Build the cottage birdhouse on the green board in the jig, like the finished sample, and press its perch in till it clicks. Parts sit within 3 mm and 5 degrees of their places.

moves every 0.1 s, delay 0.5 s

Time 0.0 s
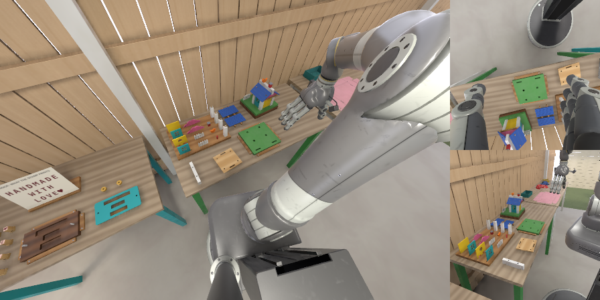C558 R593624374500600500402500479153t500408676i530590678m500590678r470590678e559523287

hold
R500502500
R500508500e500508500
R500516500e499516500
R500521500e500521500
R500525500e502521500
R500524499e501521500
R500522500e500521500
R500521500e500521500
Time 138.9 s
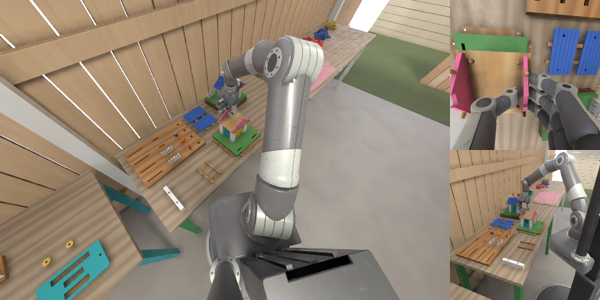C558 R507662423493600506429491570002t500486675i530510678m500511678r470511678e542546337

Rt500499500i500501500m500501500r500501500
Rt500498500i500503500m500503500r500503500
Rt500497500i500504500m500504500r500504500
Rt500492500i500510500m500510500r500509500
Ri500508500
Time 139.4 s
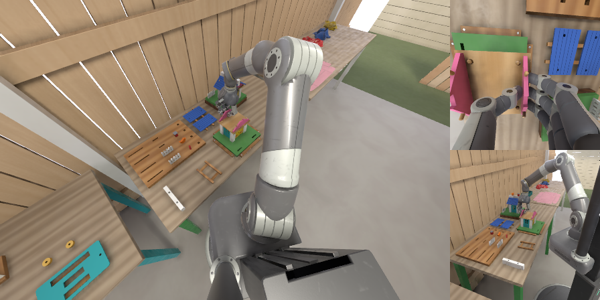C558 R507663423493600506429491570003t500485675i530511678m500511678r470511678e542546338

Rt500496500m500506500
hold
hold
hold
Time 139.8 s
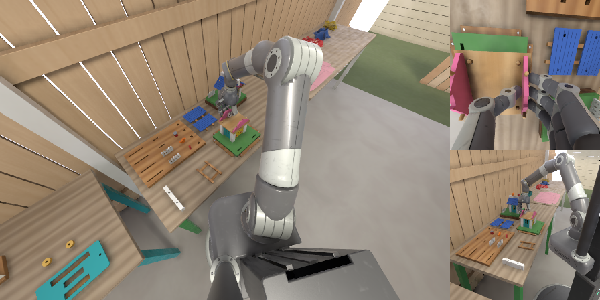C558 R507663423493600506429491570012t500481676i530516678m500516679r470516678e542546338

R500499500
R500495500
R500488500
R500479499t500492500i500508500m500507500r500508500
R500469499
R495468492500503500500r500506500
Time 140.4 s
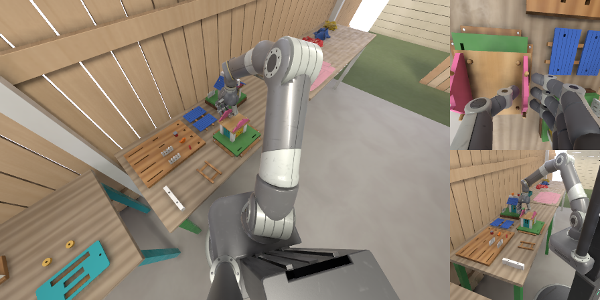C558 R507663423493600506429491570022t500476676i530521678m500522679r470521678e542546338

R488477480499508500500t500497500
R480488466499513500500
R474496456499516500500
R472501451498518500500
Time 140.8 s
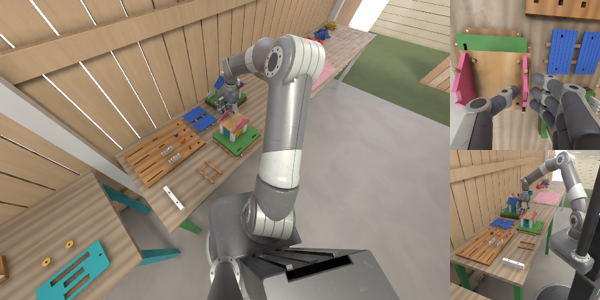C558 R507656422493600506429491570029t500473676i530525678m500525679r470525678e542543334

R471504449498519499500
R470507449498519499500
R470509449499518500500
R471510450499518500500
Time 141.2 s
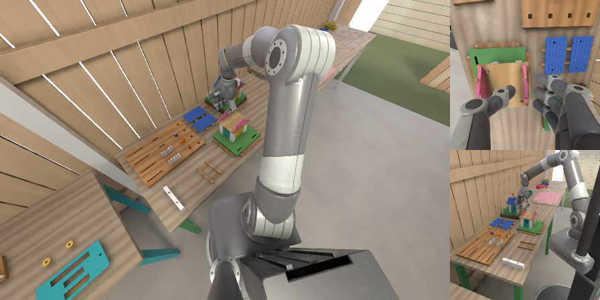C558 R500648412494600507441491580037t500469676i530529678m500529679r470529678e537534323

R472511450499519500500
R471512450499519500500
R471513450499518500500
R471513450499518500500
